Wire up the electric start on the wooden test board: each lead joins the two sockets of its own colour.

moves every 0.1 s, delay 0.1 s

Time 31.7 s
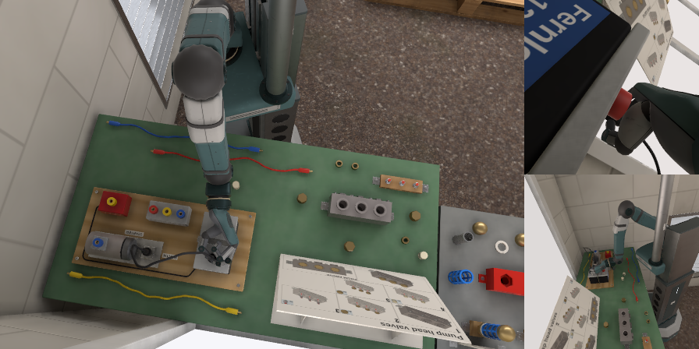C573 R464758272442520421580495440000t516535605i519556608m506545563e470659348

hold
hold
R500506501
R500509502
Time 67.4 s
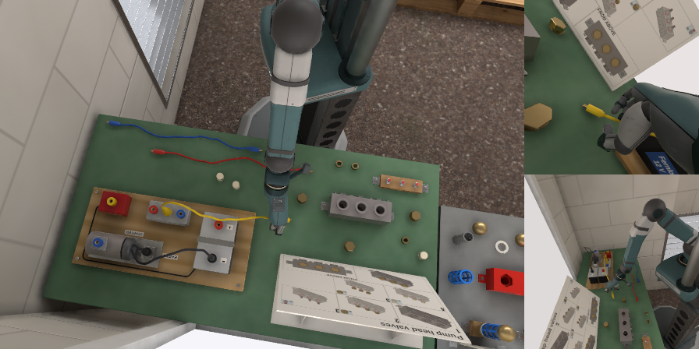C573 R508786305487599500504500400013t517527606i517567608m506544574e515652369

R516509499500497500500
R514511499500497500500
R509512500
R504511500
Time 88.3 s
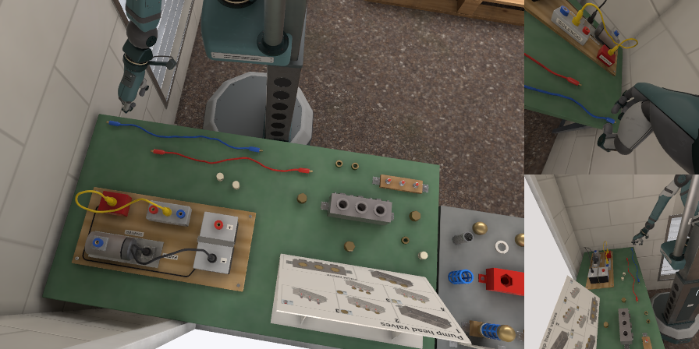C573 R408764389491599513447507416013t517527607i518567608m506544574e456633441

R500500500 B521502563
B519502557
B517502550
R500500501500500500500 B516502545
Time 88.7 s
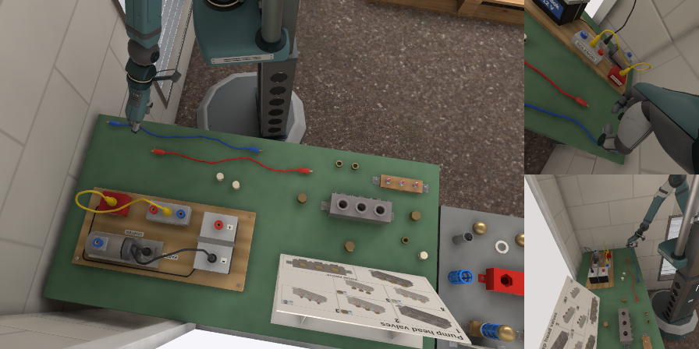C573 R414764375489599512463507407013t517527607i518567608m506544574e452633434

B513501537
B510501530
B507501523
B505501516
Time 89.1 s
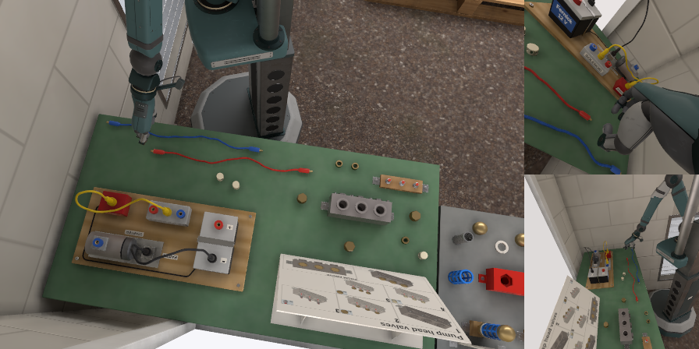C573 R418764367488599511472507404013t517527607i518567608m506544574e450633429

R499500500 B502501508
hold
hold
hold
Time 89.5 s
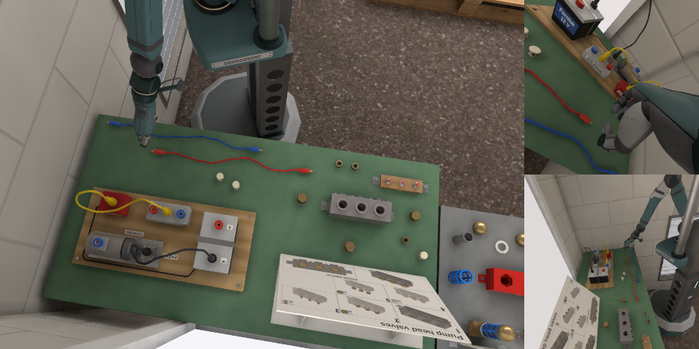C573 R419764366488599510474507404013t517527607i518567608m506544574e449633428

hold
hold
hold
R495510498499499502500 B500500500
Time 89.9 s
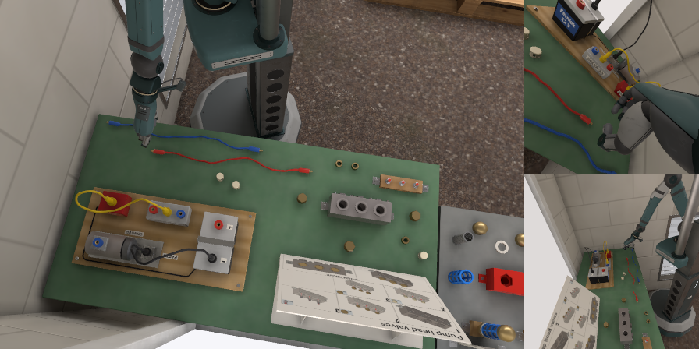C573 R419764366487599510474507404013t517527607i518567608m506544574e450633428

R489521496499498503500
R485529494498497505500
R484532493497496507500
R488532496497495507500
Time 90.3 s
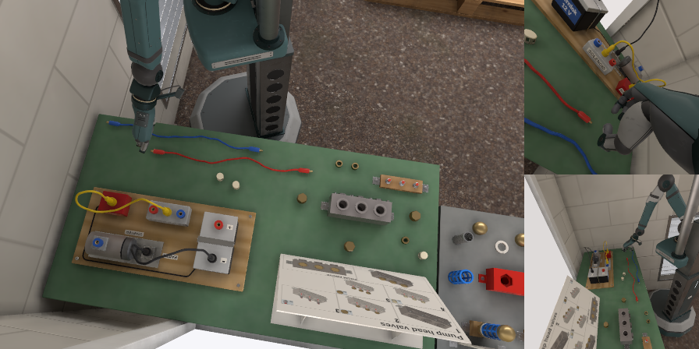C573 R415773364482598508477504403013t517527607i518567608m506544574e445638421

R493530498498496506500
R496525499499497503500
R498520500
R500511500
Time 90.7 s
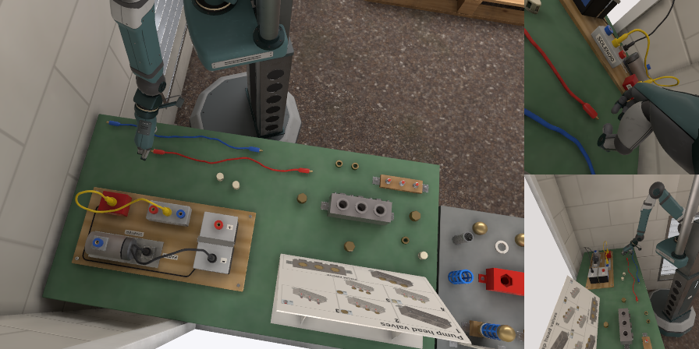C573 R411785363475597505482500402013t517527607i518567608m506544574e438647410

R500504500
hold
hold
R507502498500497501500
R513506496500495501500
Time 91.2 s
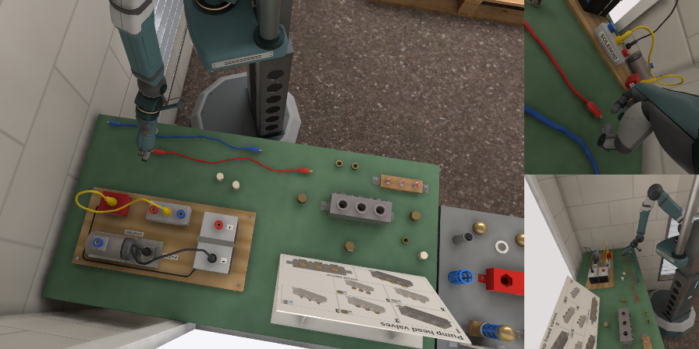C573 R411787363475597505482500402013t517527607i518567608m506544574e437650408

R514510496500495501500
R511512496500496501500
R507512498
R503510499
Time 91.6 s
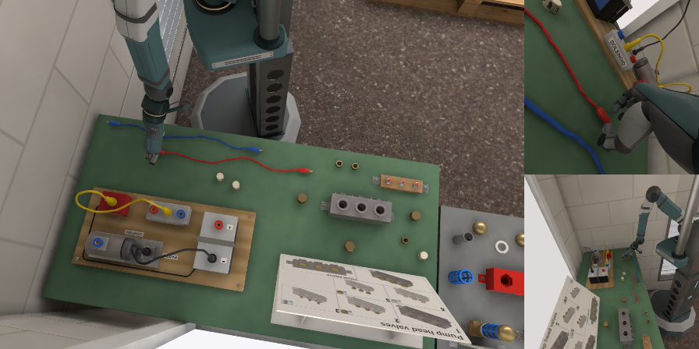C573 R416791361473596504488500401013t517527607i518567608m506544574e438653404

R501506500
hold
hold
Rt500505500i500495500
hold
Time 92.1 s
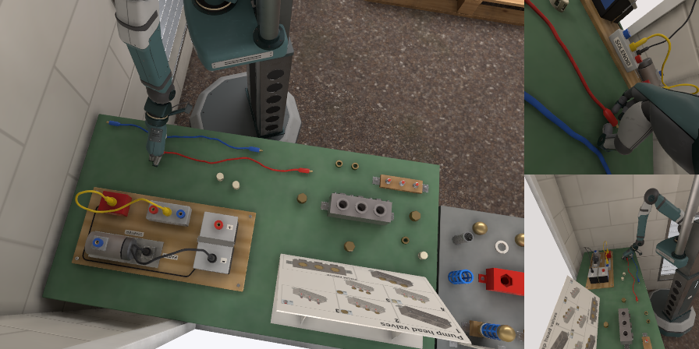C573 R417793361473596503489500401013t517527607i518567608m506544574e438655402

R500500500i500495500
Ri500495500
Rt500501500i500495500
Rt500501500i500495500
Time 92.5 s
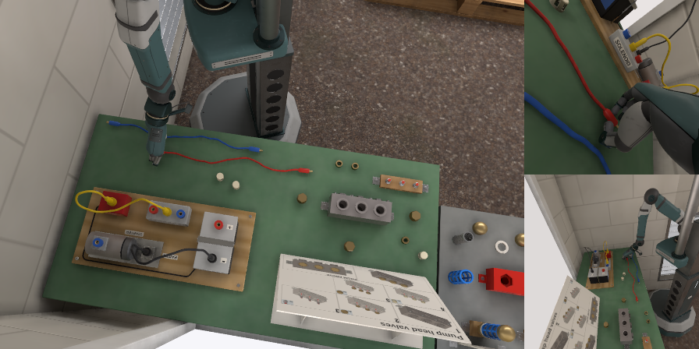C573 R417793360473596503489500401007t517532607i518563608m506543574e438655402

Rt500502500i500495500
Rt500503500i500499500
Rt501503498i501496498m500500499
Rt502511493i503489493m501500497
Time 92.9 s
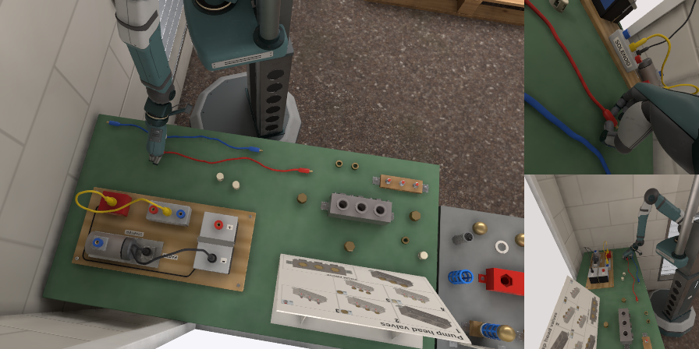C573 R417793360473596503489500401003t517533607i518559608m506543574e438655402

Rt502518488i504482487
Rt502520488i503481487m500500497
Rt502518490i502481489m500500497
R500497500t502514493i502485491m500500497
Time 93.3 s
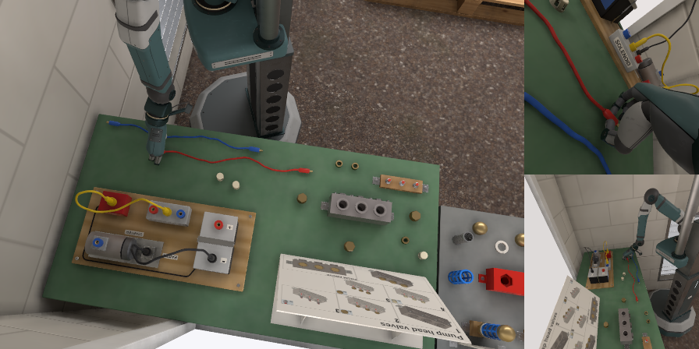C573 R417794361473596503489500401000t517536605i520557607m507543571e438655402

R500493500t502510496i502488494m500500497
R500488500t502508496i502490495m500500497
R500484500m500500497
R500482500m500500497
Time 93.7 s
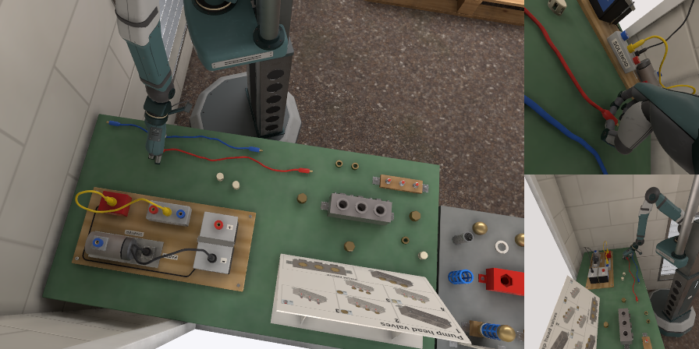C573 R417791360473596503489500401000t517535606i522557608m506544567e439653404

R500482500
R500488500m500501497
hold
hold
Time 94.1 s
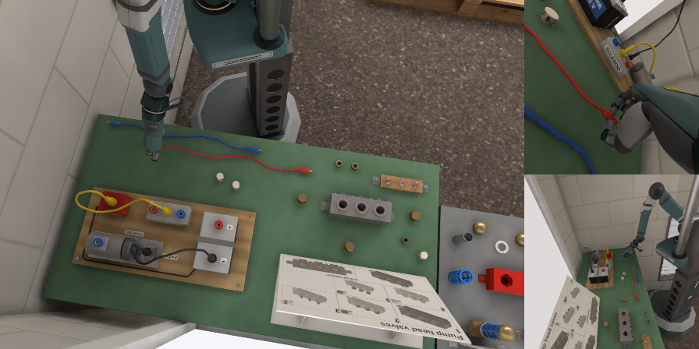C573 R417784360473596503489500401001t517534606i521557608m506544564e441647409

R500500500
R501498500499500500500
R503488498497502498500
R506478496494505496500
